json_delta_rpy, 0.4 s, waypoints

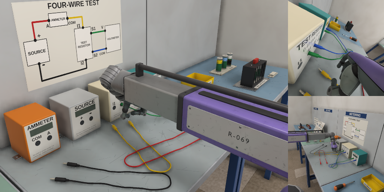R 604 -434 47, 15 -9 -99, -65 -76 -3, 18, tips 17 22 105, 17 73 106, 6 36 87, -8 31 78, -18 32 70. Base. Camera 304 426 532, 26 -88 -40, -96 -28 0

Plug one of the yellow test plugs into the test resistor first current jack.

{"arm": {"position": {"x": 14.4, "y": -12.7, "z": -40.8}, "rotation": {"roll": 0.1, "pitch": 0.1, "yaw": 0.5}, "grip": 0.09, "thumb": {"thumb_x": 0.6, "thumb_y": 5.9, "thumb_z": -0.8}, "index": {"index_x": 0.7, "index_y": -9.7, "index_z": -0.8}, "middle": {"middle_x": 0.0, "middle_y": -0.3, "middle_z": -0.4}, "ring": {"ring_x": 0.0, "ring_y": -0.1, "ring_z": -0.4}, "little": {"little_x": 0.2, "little_y": 0.2, "little_z": 0.2}}}
